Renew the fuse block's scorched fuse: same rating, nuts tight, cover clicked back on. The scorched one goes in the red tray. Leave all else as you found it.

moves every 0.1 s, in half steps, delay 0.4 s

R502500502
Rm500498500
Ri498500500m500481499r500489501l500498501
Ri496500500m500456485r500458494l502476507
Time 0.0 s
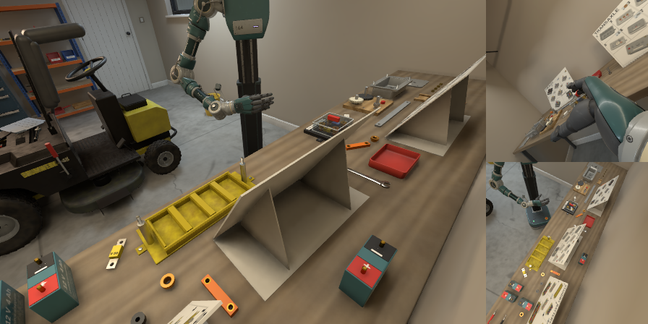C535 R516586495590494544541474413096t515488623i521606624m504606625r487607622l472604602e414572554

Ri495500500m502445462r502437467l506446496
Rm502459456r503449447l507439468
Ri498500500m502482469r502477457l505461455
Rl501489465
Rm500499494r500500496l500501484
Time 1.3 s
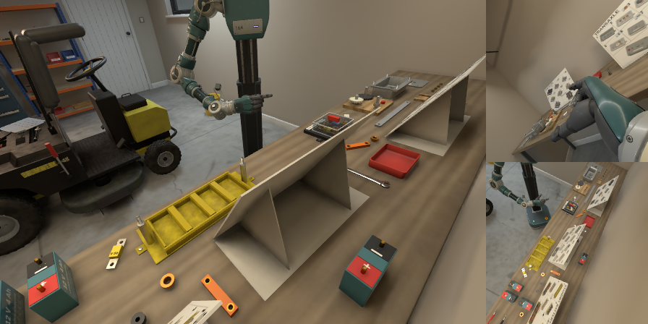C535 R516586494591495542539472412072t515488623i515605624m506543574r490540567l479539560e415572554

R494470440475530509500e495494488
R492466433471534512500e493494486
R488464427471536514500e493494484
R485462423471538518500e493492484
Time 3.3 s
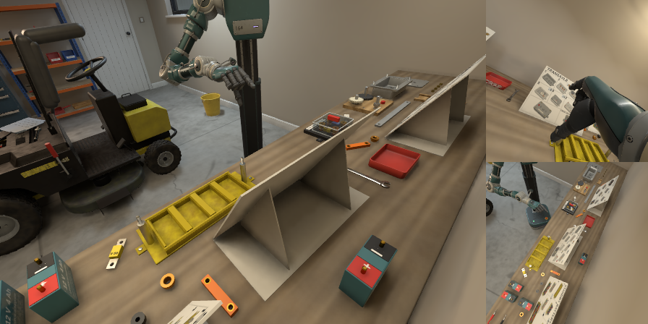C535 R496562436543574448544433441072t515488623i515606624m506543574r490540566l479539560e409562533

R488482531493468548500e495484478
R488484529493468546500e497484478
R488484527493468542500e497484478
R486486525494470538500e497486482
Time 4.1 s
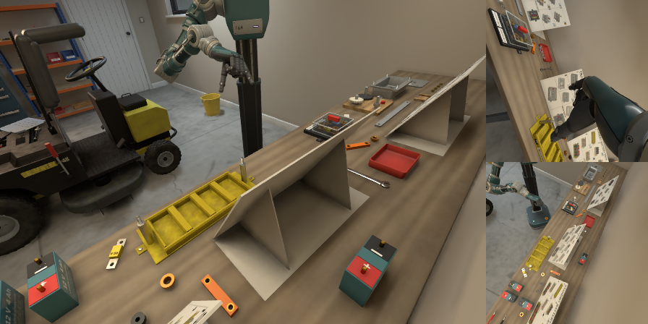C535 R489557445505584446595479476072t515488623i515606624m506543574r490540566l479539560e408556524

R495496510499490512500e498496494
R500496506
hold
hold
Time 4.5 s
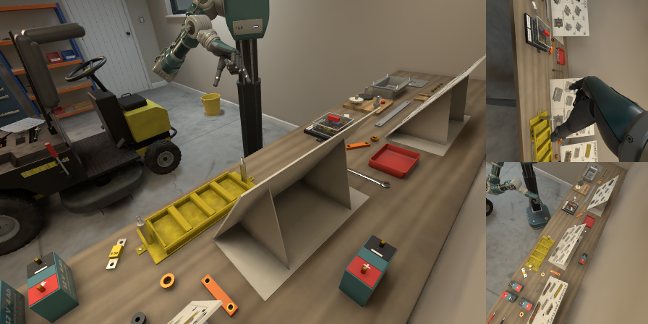C535 R485554448498582443600496492072t515488623i515606624m506543574r490540566l479539560e408554521

hold
hold
hold
R504498502
hold
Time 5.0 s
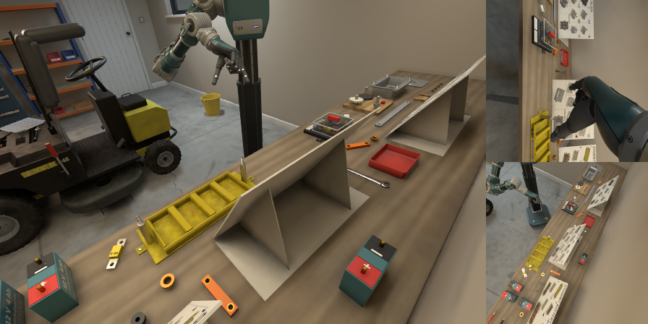C535 R485554449497582443600500495072t515488623i515606624m506543574r490540566l479539560e408553520

hold
R504500504
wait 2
B500500506
B500500516
B500500529
B500499541
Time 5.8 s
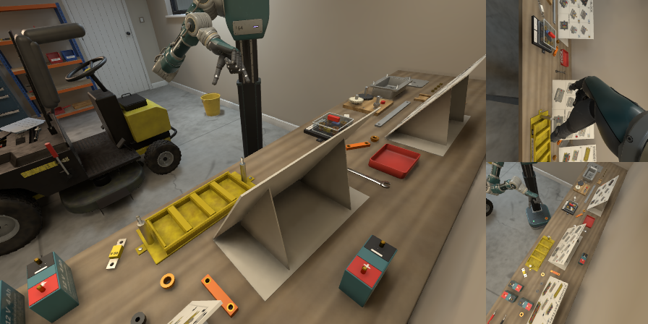C535 R485554449497582443600500495072t515488623i515606624m506543574r490540566l479539560e408553520

B500499551
B500499560
R502498502 B501499568
B501499575
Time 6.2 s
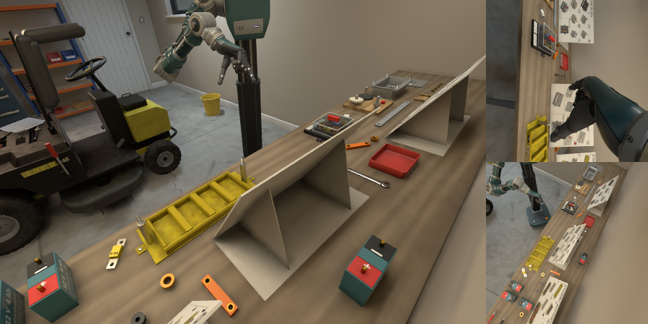C535 R494554449501582443600500502072t515488623i515606624m506543574r490540566l479539560e412554513

B501499579
B500499581
B500499582
B500499582
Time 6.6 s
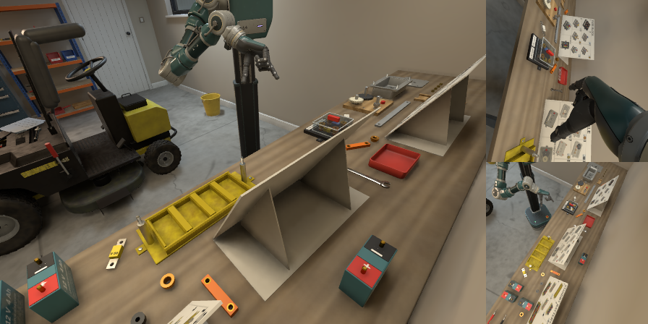C535 R514554449510582444598500518072t515488623i515606624m506543574r490540566l479539560e421553502

B500498579
B500498574
B500499567
B501500559
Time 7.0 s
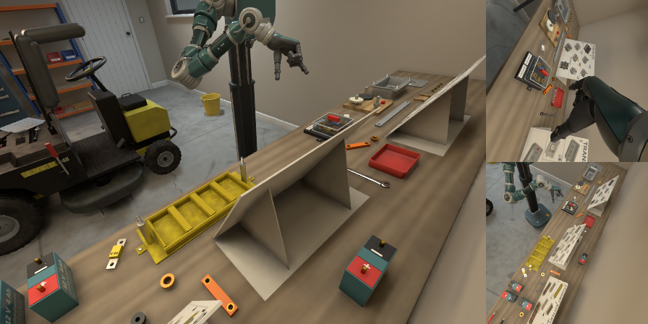C535 R542554456523582448591500541072t515488623i515606624m506543574r490540566l479539560e439553485

B501499549
B500499539
B500499527
B500500515
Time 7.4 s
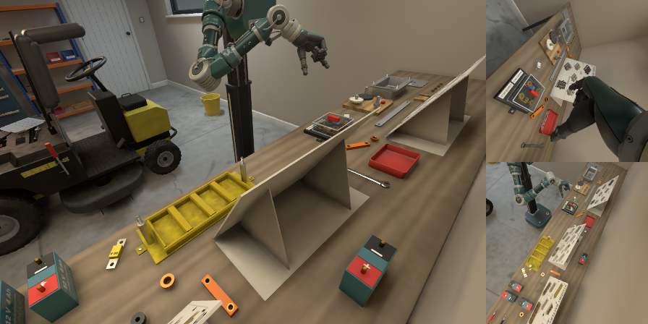C535 R565554467533582454581500559072t515488623i515606624m506543574r490540566l479539560e459553474

hold
hold
hold
R504520498t500505501i500496501 B500500501
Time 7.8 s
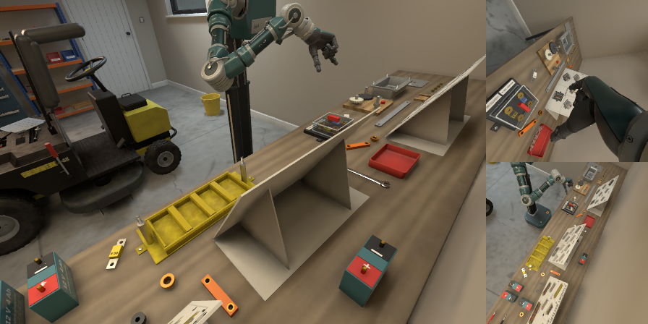C535 R576554474538582458574500567072t515488623i515606624m506543574r490540566l479539560e472553469

R508544493t500510501i500490501
R513570485t500512501i500488501
R517584483500502500500t500513500i500487500
R519594479t500512500i500487500
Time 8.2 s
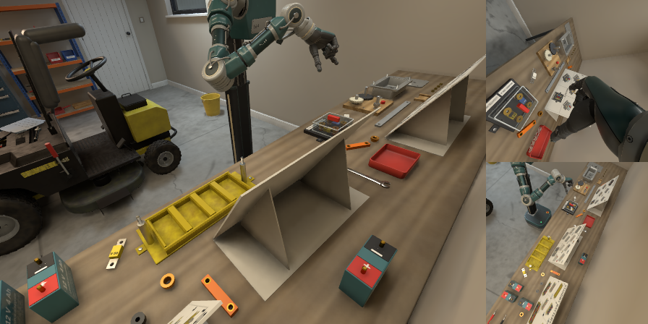C535 R576554474538582458574500567071t515488623i515605624m506543574r490540566l479539560e472553469

R519594479t500502500i500497500
R517592481t501518499i501482499m500500499r500500499l500501499
R515582483t500503500i500497500m500500501r501500500
R513562487498502498500t499504500i499498500m500500501r500500501
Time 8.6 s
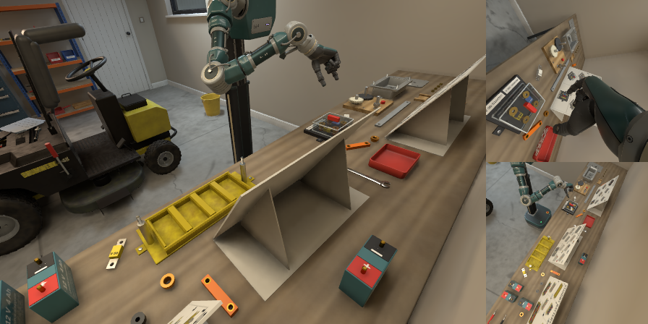C535 R580572470538582458575500566046t515505624i516587625m506543574r490540566l479539560e469558474

R508542493t499497500r500500501l500500501
R504520498
hold
hold
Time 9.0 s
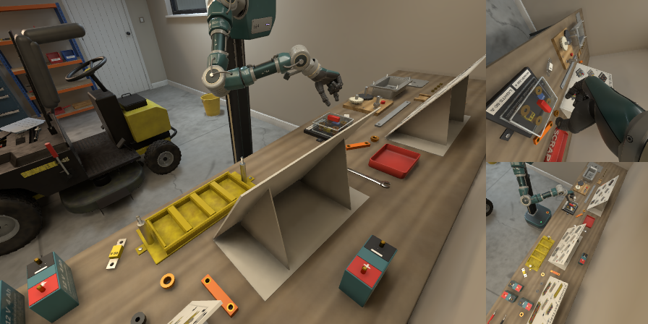C535 R583589466538582457575500566034t515513624i516580625m506543574r490540566l479539559e469562478

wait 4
R498498502
hold
hold
hold
R504524498t500507500i500494500
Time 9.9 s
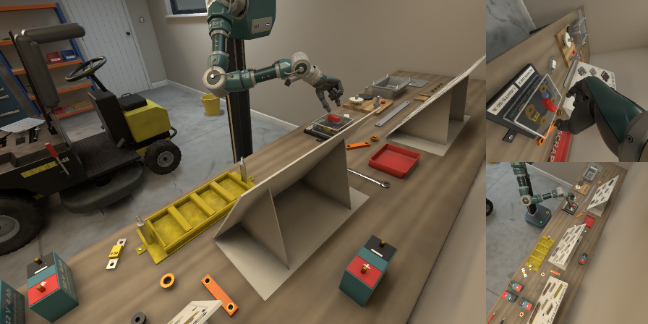C535 R584591465538582457575500566035t515512624i515581625m506543575r490540567l478539560e469563479

R508546493t500512500i500489500
R506552494t500512500i500488500e507514514
R502540500t501507499i501493499m500500499r500500499l500500499
R500528504t502525493i503476493m500500497r500500497l500500498
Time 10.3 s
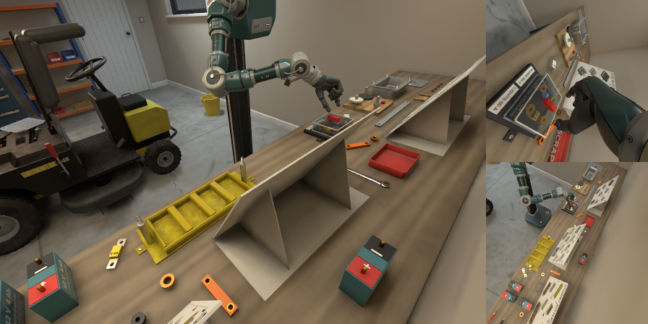C535 R584591465538582457575500566035t515512624i515581625m506543575r490540567l478539560e469563479

R500518504t500501500i500498500m500501500r500500499l501500500
Rt501509498i501490498m500501500l501500500
Rt499490503i499507502m500500502r500500501l500500501
Rr500500501
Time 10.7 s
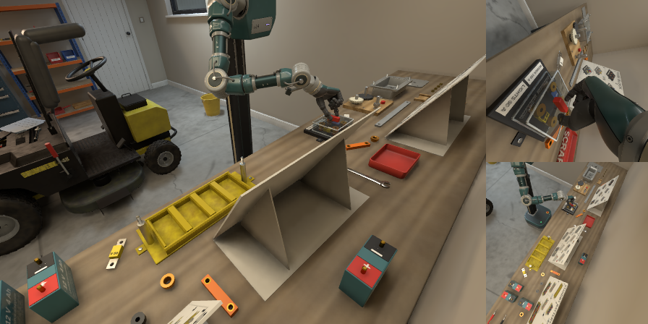C535 R585602464538582457575500566010t516529623i516565624m506543573r490540565l478539559e470565481

Rt499493502i499507502
Rt500502501i499500501
Rt500506500i500496500
Rt500507500i500493500
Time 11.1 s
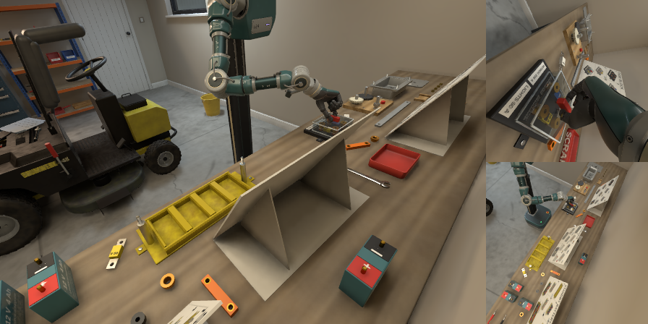C535 R585603464538582457575500566008t515531623i516564624m506544574r490540566l479539559e470565482

Rt500506500i501493500
Rt500505500i500494500
R500500502t500505500i500499499
Rt500505500
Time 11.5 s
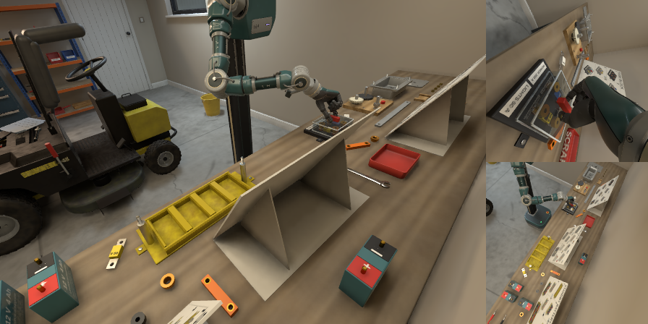C535 R585603464538582457575500566009t515530625i515565626m506543574r490540566l478539560e470565482

Rt501507498i502489497m500500499
Rt503522490i505472489m500500497r500500497l501500498
Rt505535480i508459478
Rt506540476i509457473m500500497r500500497l501500497
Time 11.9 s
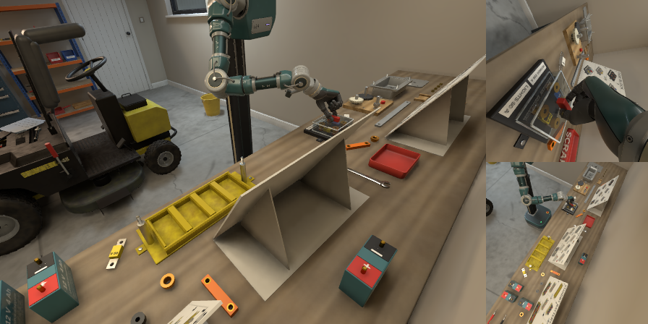C535 R585603464538582457575500566002t515536625i515563626m506544575r490540566l478539560e470565482

R498496502i509458474m500500497r500500497
R498490502t506539477m500500497r500500497l501500498
R500484504m500500497r500500497l501500498
R500478504m500500497r500500497l500500498
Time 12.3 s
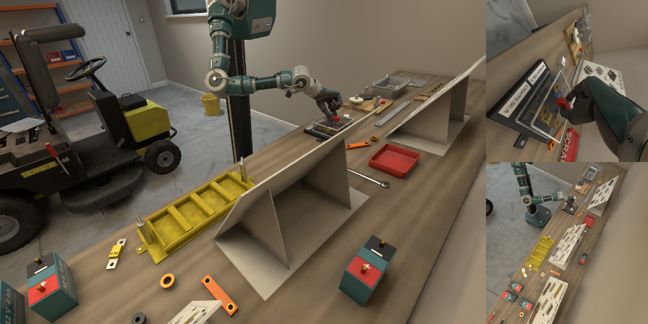C535 R585603464538582457575500566000t515538624i516560626m506544572r490540564l479539558e470565482

R500474502
R498468500m500500497r500501497l500500498
R488456493
R471450484m500500497l500501498
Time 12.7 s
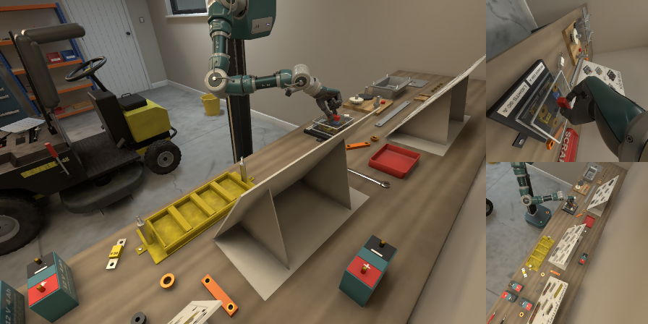C535 R585601464538582457575500566000t515539624i516560626m506544568r490540560l479539555e470565481

R442464466
R419486451m500501498r499501499
R405498442
R405498440r499501499l500501499e420460493
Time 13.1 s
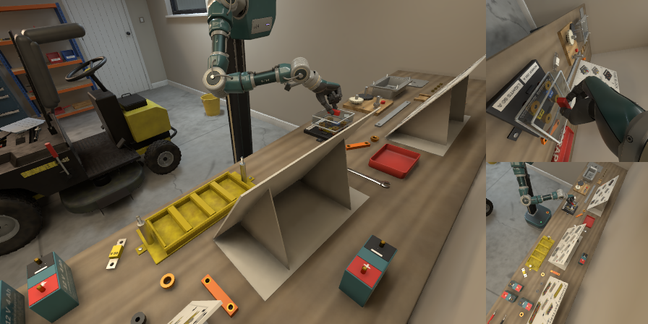C535 R583594462538582457575500566000t515539624i516560626m506544565r491541557l479540553e469563479

R407498440e426458498
R411504445500500502500e434460502
R429532456r500502500
R452564471
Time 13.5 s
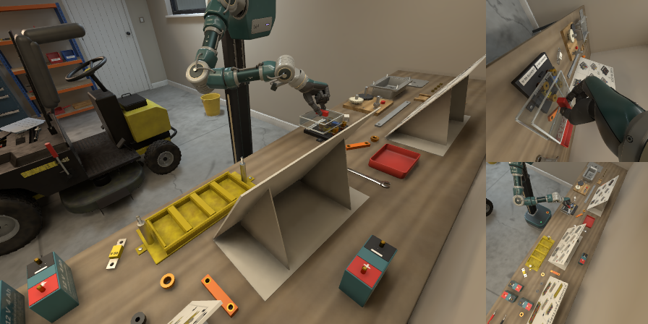C535 R566591452538582457575500566000t515539624i516560626m506545563r490541557l478540552e455556476

R477574487
R492564498
R500544504
R500528504
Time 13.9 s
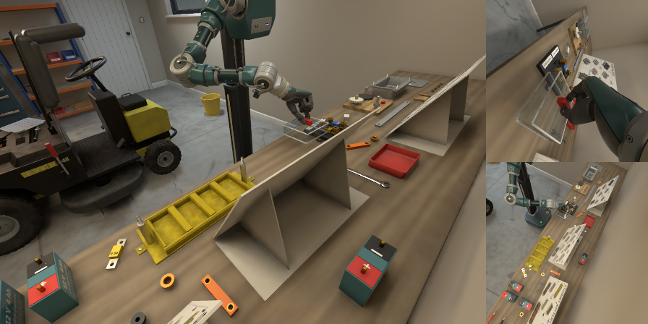C535 R550596441538582457575500566000t515539624i516560626m506545563r490543556l478541551e441549476

hold
R500504504
hold
hold
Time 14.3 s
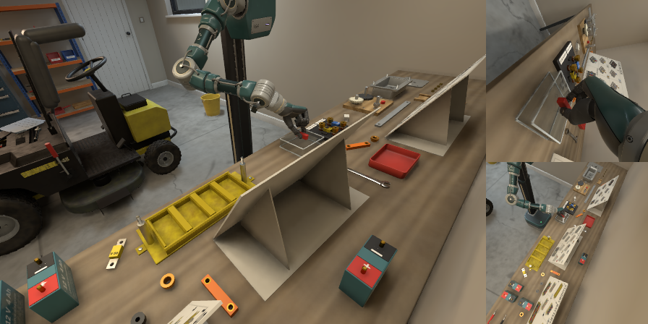C535 R548607439538582457575500566000t515539624i516560626m506545563r490543556l478541551e442552479

Rt502521491i504476490
R500506504t500499500i500499500
Ri499501500
R498508506t497499500i496502500
Ri498503500
R500500502t500499500i499503500
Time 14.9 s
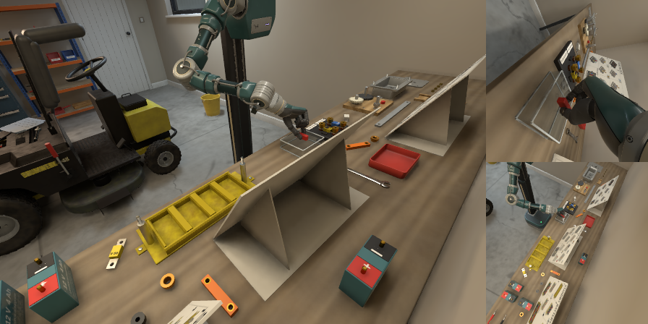C535 R548607439538581457575499566000t518538624i519560626m506545563r490543556l478541551e442553479

R500486502504506502500t500490500i499509500m500498503r500498503l500500502
R502472502510514505500t500484499i500513499m500498505r500499503l500499503
R506456504518522505500t500489500i500509499m500499508r500498506l501498506
R511452511522528507500i500501500
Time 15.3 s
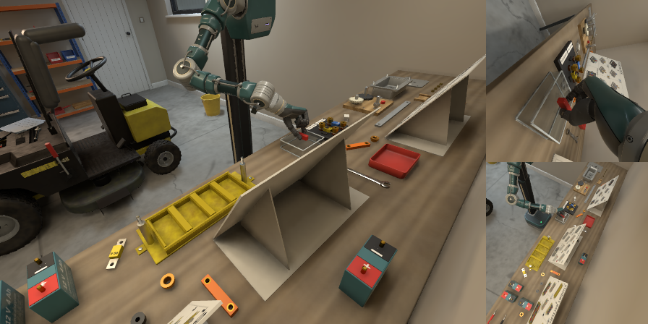C535 R548608439538582457575500566004t515535624i515563626m506545563r490543556l478541551e442553480

R523460517523530509500m500501506r500500504l500500503
R534478528523532509500t500501500r500500502l500500502
R544494539526532508500r500500502
R549506545526532508500
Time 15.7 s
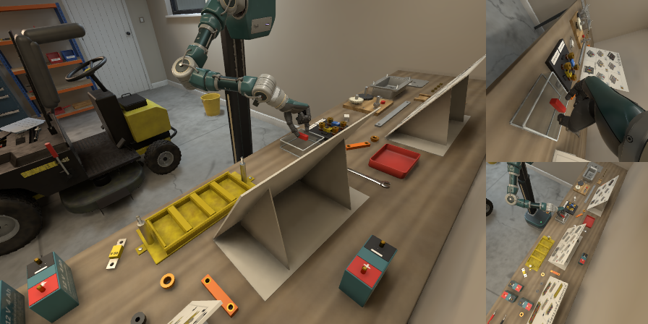C535 R548602440531587461582496557021t515522624i515574625m506543570r490541561l478540556e442551478

R553510545524532507500r500500501l501500501
R553512547524530507500r500499501
R553512547524530507500
R551512545523532509500r500499501l500500501
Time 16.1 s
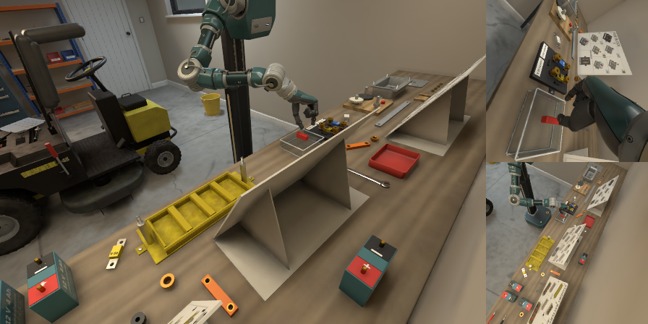C535 R555599446517594471593494536020t515523624i515571626m507544574r490541564l478539558e447553477

R549510543524530507500
R546508539522526507500
R534508530516520505500
R523504521510514505500
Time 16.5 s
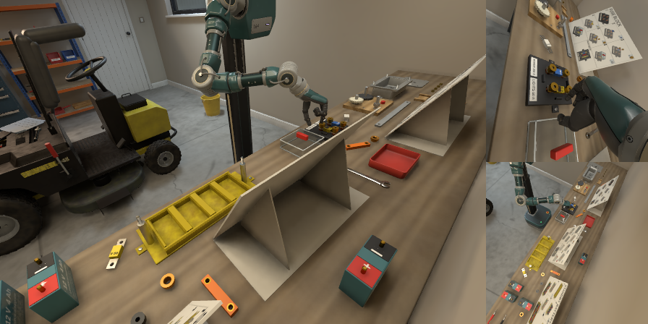C535 R567602457505599488599496511020t515523624i515571626m507544574r490540566l479539559e462562480

R511502513504508502500
hold
hold
hold
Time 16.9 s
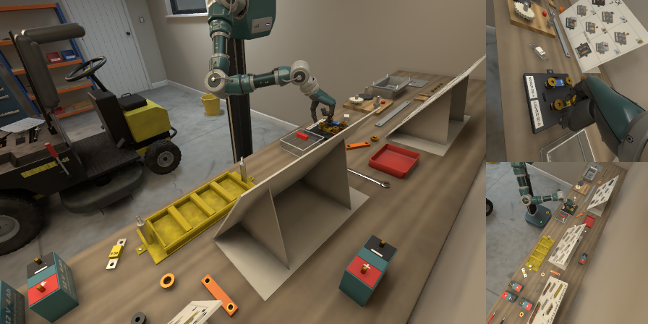C535 R574604463500600499600499496020t515523624i515571626m507544574r490540566l479539560e470566483

hold
R468504530
R441512552
R449520545
R479524517
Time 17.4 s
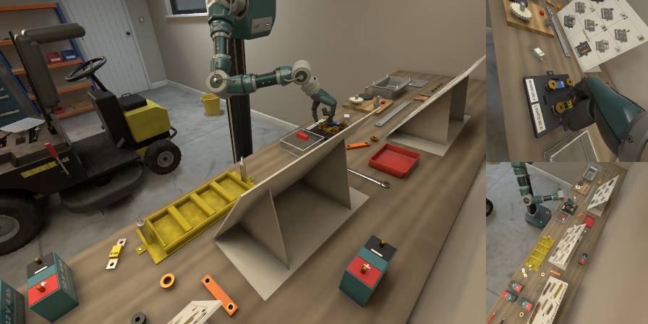C535 R575604464500600500600500494020t515523624i515571626m507544574r490540566l479539560e472567483

R500518494
R503508482
R501498482
R497498484
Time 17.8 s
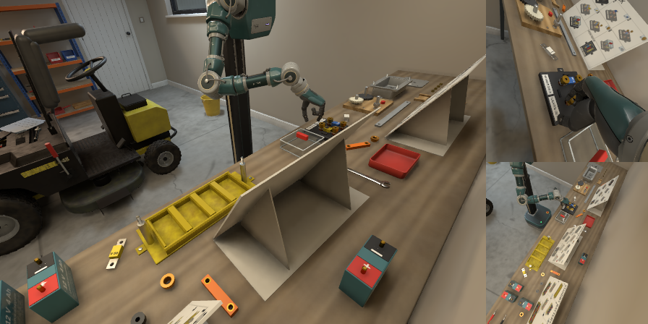C535 R566607471500600500600500494020t515523624i515571626m507544574r490540566l479539560e462568487

R497500482
R497500478
R500500474i498504500
R500500472i497507500
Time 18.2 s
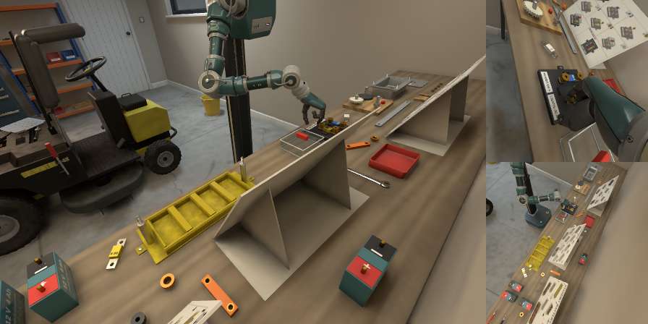C535 R566609468500600500600500495019t515523624i516569625m507544574r490540566l479539560e463567486

R500500472i497510501
R503500476i497511501
R525500483500500500500i498510501
R544498497i500502500
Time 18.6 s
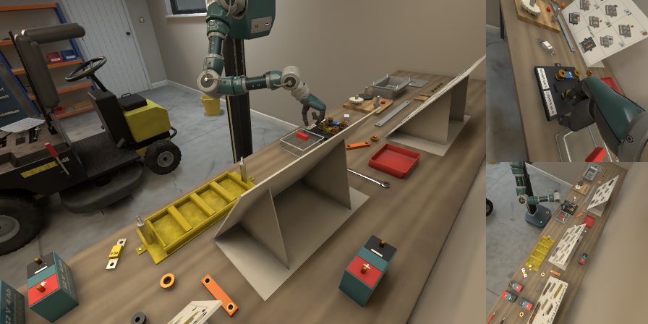C535 R565608464500600500600500494016t515523624i516564624m507544574r490540566l479539560e462566485

R537498518i501497500
R516498539
R495500542i501499501
R486500539
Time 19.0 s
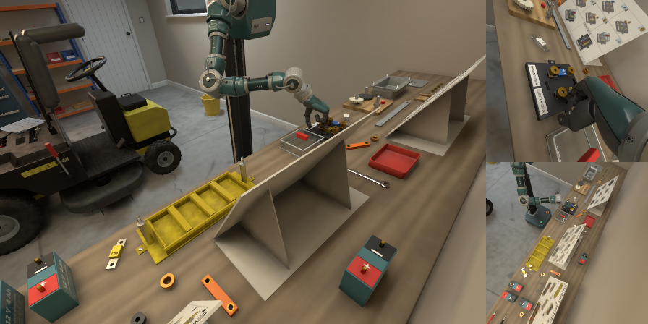C535 R570609459500600500600500494019t515523624i514570624m507544574r490540566l479539560e467566483

R468500526i502493500
R457500511i501490499
R461500490i501488498
R474500470i499487498
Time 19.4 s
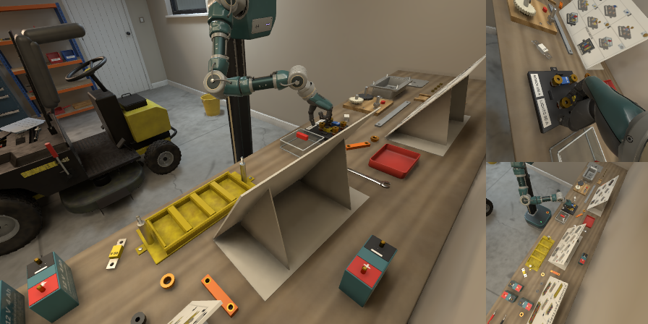C535 R571608466500600500600500494023t515523624i514578626m507544574r490540566l479539560e467568485

R493500457
R510500463i499500500
R534498476i500504500
R548498495i500505501
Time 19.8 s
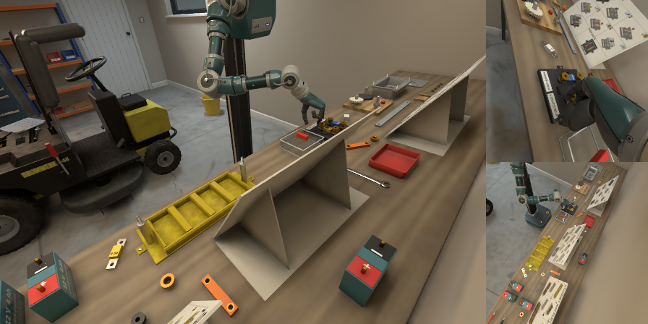C535 R565608467500600500600500495018t515523624i516569625m506544574r490540566l479539560e462567486

R537498518
R514498535
R494500540
R484500539
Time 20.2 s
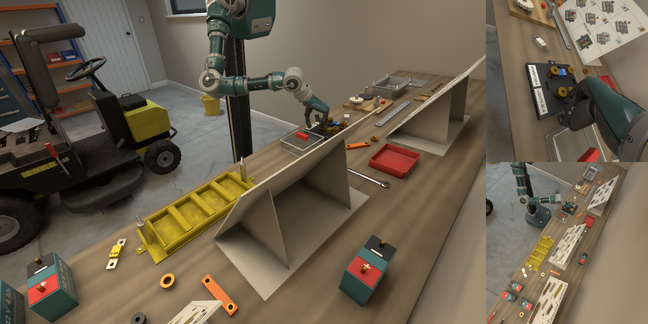C535 R569608460500600500600500494018t515523624i515568625m507544574r490540566l479539560e465565483

R468500528i501493499
R457502513i501490499
R461502490i501488498
R474500470i500487498
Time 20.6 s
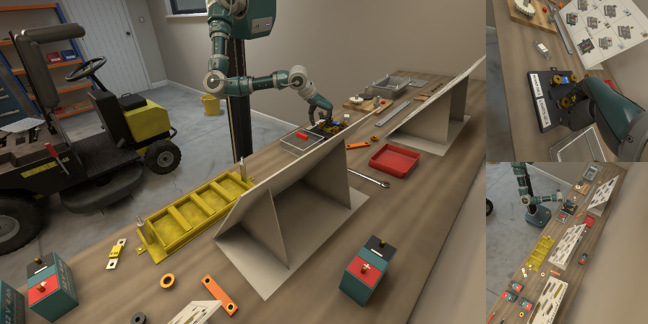C535 R572608465500600500600500494023t515523624i514578626m507544574r490540566l479539560e468567484

R493498457
R510500463i499498500
R534500476i499503501
R548498495i499505501
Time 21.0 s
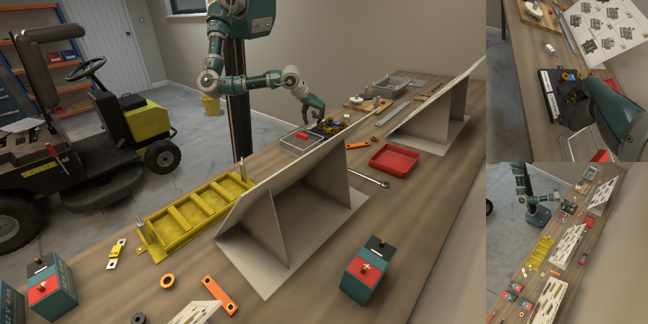C535 R564608466500600500600500494018t515523624i516567624m506544574r490540566l479539560e461566485

R535498516
R512498535i500503500
R494498540e491514519
R486500539i501498500e485512519
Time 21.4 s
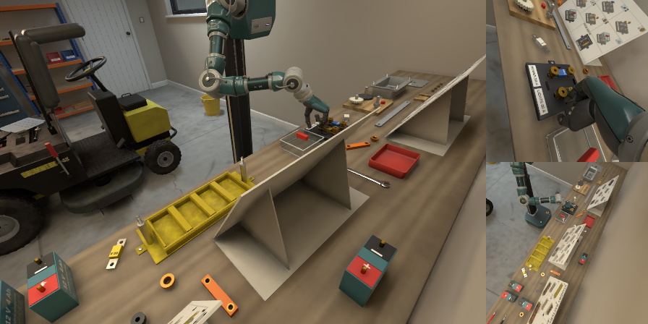C535 R569608460500600500600500494017t515523624i515567625m507544574r490540566l479539560e465565483

R470500528i502493499
R457500513i502490499
R460500492i501487499
R474500472i499487499
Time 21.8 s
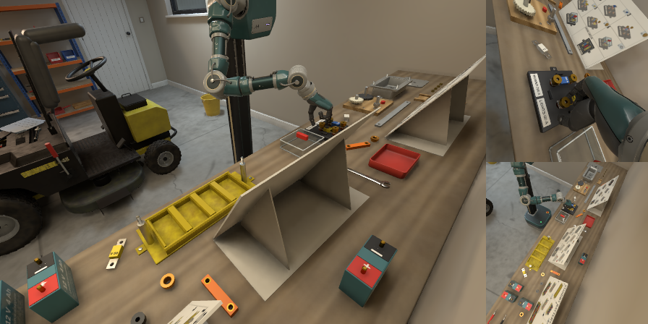C535 R571608466500600500600500494023t515523624i514579626m507544574r490540566l479539560e467568486

R493500457i499492499
R510500461i499500500
R534498474i499504500
R546498495
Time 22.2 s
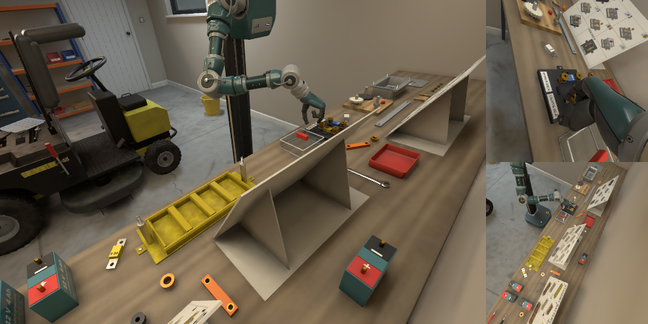C535 R564608466500600500600500494018t515523624i516567625m506544574r490540566l479539560e461566486

R535498518i500504500
R514498533
R498500528
hold
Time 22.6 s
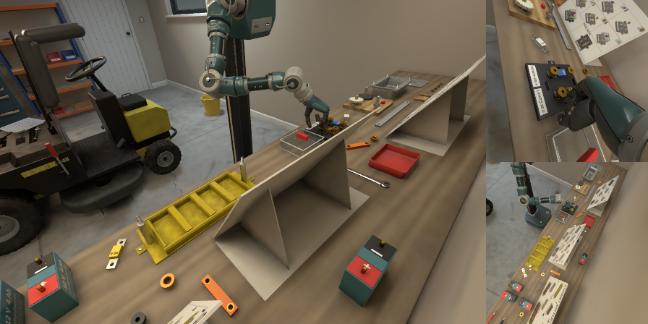C535 R570608460500600500600500494018t515523624i515569625m507544574r490540566l479539560e468566483

R498500508i501495500
Ri501493500
R498500506i501492500
R493500516i501491499
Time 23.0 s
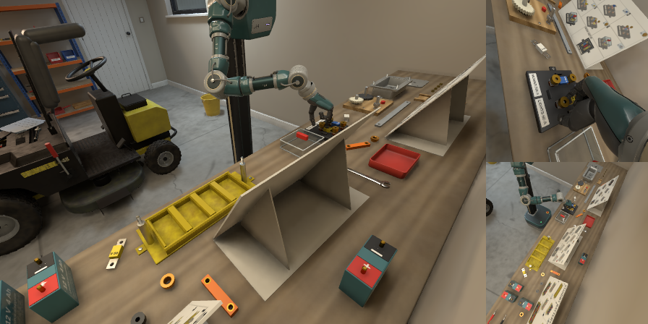C535 R572608464500600500600500494022t515523624i514576625m507544574r490540566l479539560e469567484

R486500527i502490499
R472502528i502489499
R455502517i502487498
R456500493i501486498
R472500472i500489498
